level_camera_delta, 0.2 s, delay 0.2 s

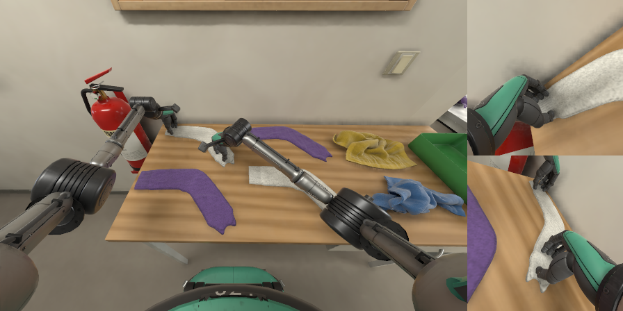R -52 481 424, 1 100 1, -50 -1 87, 35, tips 15 22 124, 21 71 125, 4 74 125, -12 70 122, -28 72 109. L -293 481 591, 0 100 1, -3 1 -100, 35, tips 15 -23 124, 21 -73 125, 4 -74 125, -12 -71 122, -28 -73 109. Base. Head 0 43. Camera 1316, 0 75 66, 100 0 0

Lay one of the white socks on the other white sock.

R500504500499500500473t501518497i500489498m500493499r500494500l500494500 L500504499499500500472t501481495i500511498m500508499r500505500l500505500 B500500500
